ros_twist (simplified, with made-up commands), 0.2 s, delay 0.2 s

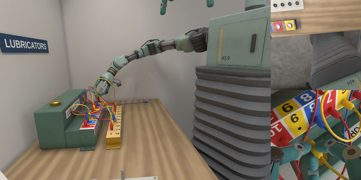R 506 -579 148, 67 14 -73, 70 21 69, 11, tips 0 -17 146, 13 0 144, -11 1 143. L 382 -22 519, 0 0 -100, 0 -100 0, 142, tips 0 82 147, 71 -41 147, -71 -41 147. Base. Camera 736 344 384, -46 -86 -23, -88 48 -3

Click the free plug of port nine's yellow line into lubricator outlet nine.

right_twist: {linear: {x: -0.004, y: 0.000, z: -0.001}, angular: {x: 0.00, y: 0.00, z: 0.00}}
right_gripper: {position: 0.000}
right_thumb: {thumb_x: 0.000, thumb_y: 0.000, thumb_z: 0.000}
right_index: {index_x: 0.000, index_y: 0.000, index_z: 0.000}
right_middle: {middle_x: 0.000, middle_y: 0.000, middle_z: 0.000}
left_twist: {linear: {x: 0.000, y: 0.000, z: 0.000}, angular: {x: 0.00, y: 0.00, z: 0.00}}
left_gripper: {position: 0.142}
left_thumb: {thumb_x: 0.000, thumb_y: 0.000, thumb_z: 0.000}
left_index: {index_x: 0.000, index_y: 0.000, index_z: 0.000}
left_middle: {middle_x: 0.000, middle_y: 0.000, middle_z: 0.000}
cmd_vel: {linear: {x: 0.000, y: 0.000}, angular: {z: 0.00}}
